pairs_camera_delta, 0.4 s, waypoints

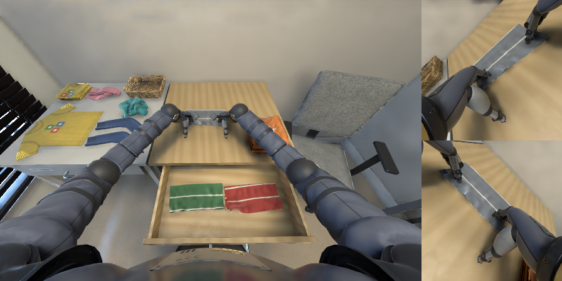R 67 -67 801, -6 64 77, -22 -76 61, 96, tips 15 -12 123, 21 106 124, 4 106 125, -12 107 121, -28 105 102. L -120 -69 804, 6 63 77, -19 77 -61, 96, tips 15 12 123, 21 -105 124, 5 -107 125, -12 -107 122, -28 -105 102. Base. Head 0 52. Camera 1407, 0 -62 -79

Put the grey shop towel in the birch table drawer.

R: position x=+0 y=+25 z=-12 rotation rx=-1.4 ry=+0.1 rz=-0.1 thumb thumb_x=+0 thumb_y=+0 thumb_z=+0 index index_x=+0 index_y=+0 index_z=+0 middle middle_x=+1 middle_y=-6 middle_z=+2 ring ring_x=+0 ring_y=+0 ring_z=+0 little little_x=+0 little_y=+0 little_z=+0 | L: position x=-1 y=+26 z=-12 rotation rx=-1.6 ry=-0.2 rz=+0.1 thumb thumb_x=+0 thumb_y=+0 thumb_z=+0 index index_x=+0 index_y=+0 index_z=+0 middle middle_x=+0 middle_y=+8 middle_z=+2 ring ring_x=+0 ring_y=+1 ring_z=+0 little little_x=+1 little_y=+0 little_z=+1 | base forward=+0 left=+0 turn_left=+0.0 | head pan=-0.1 tilt=+0.0
